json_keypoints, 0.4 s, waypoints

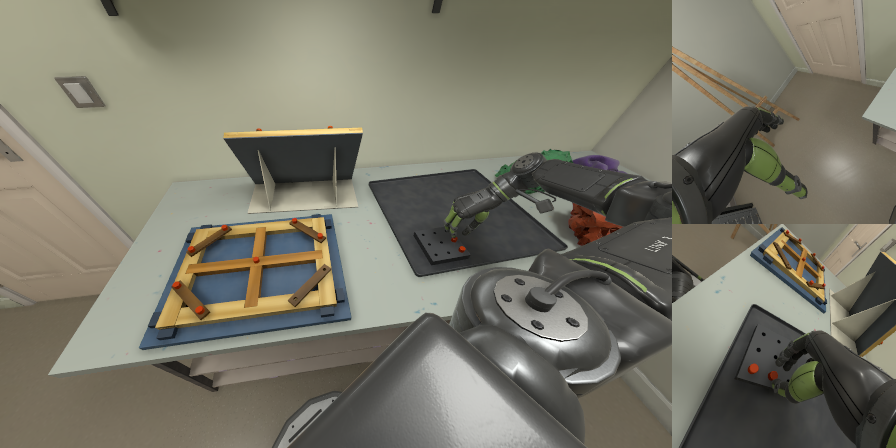R 210 -618 65, -1 0 -100, 61 79 -1, 19, tips 15 30 125, 23 64 125, 6 64 125, -10 40 66, -21 39 60. L 296 448 422, 0 0 -100, -82 -57 0, 96, tips 15 12 123, 21 -106 124, 4 -106 125, -13 -107 122, -28 -104 102. Base. Head -38 45. Camera 82 -51 550, 55 -44 -71, -62 -78 0
{"right": {"points": [211.2, -617.5, 185.3, 198.1, -633.5, 65.4, 222.3, -602.5, 65.1], "thumb": [15.1, 29.7, 124.6], "index": [23.5, 63.8, 125.5], "middle": [6.5, 64.3, 125.2], "ring": [-9.9, 40.3, 66.0], "little": [-21.1, 38.7, 59.6]}, "left": {"points": [295.9, 448.0, 542.1, 248.7, 414.3, 422.0, 343.7, 481.0, 422.1], "thumb": [15.0, 12.0, 123.1], "index": [21.1, -105.7, 124.2], "middle": [4.0, -106.2, 125.3], "ring": [-12.5, -106.9, 121.5], "little": [-28.1, -104.4, 102.2]}, "base": [0.0, 0.0, 0.000], "head": [-0.670, 0.786]}

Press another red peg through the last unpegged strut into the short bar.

{"right": {"points": [213.1, -616.5, 185.4, 199.8, -632.2, 65.6, 224.0, -601.7, 65.3], "thumb": [15.3, 29.8, 124.6], "index": [23.5, 63.2, 125.0], "middle": [6.5, 64.5, 125.2], "ring": [-9.9, 40.3, 64.7], "little": [-20.8, 39.1, 59.6]}, "left": {"points": [296.0, 448.5, 541.9, 248.9, 414.8, 421.9, 343.8, 481.4, 421.9]}, "base": [-0.1, -0.4, 0.000], "head": [-0.662, 0.785]}
